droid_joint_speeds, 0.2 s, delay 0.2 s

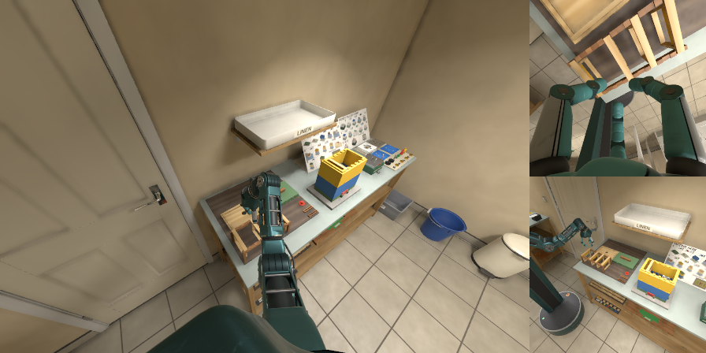R joints -58 39 81 33 -95 128, 310 478 1095, 5 1 -100, 49 -87 1, 38, tips 0 -27 153, 23 13 152, -24 14 153. Torso joints 839. Base. Head 55 42. Camera 75 69 1741, 43 61 -67, 82 -57 0

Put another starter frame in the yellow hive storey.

[0.01, 0.00, -0.01, 0.00, 0.00, -0.01, 0.74, 0.000, 0.000, 0.000, 0.000, 0.000, 0.000, 0.000, 0.000, 0.000, 0.000, -0.070, 0.000, -0.01, 0.00, 0.00]
